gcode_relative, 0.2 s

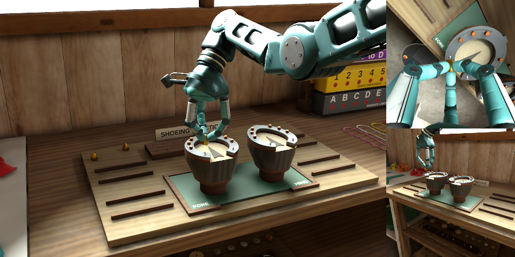R 615 47 1063, 0 0 -100, 27 -96 0, 7, tips 0 -11 149, 10 6 150, -11 6 150. Base. Camera -93 467 1417, 81 -44 -38, -48 -88 0

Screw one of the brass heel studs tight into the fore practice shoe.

G91 G1 X1.2 Y-5.1 Z-1.5 A-0.2 B-0.2 C-5.7 S0.0
